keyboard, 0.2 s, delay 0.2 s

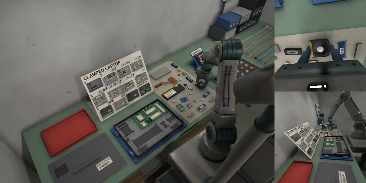R 429 957 959, 0 100 0, 59 0 -81, 57. Base. Camera 986, -1 73 68, 100 2 0

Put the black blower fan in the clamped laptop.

> a32 r13 s23 x10
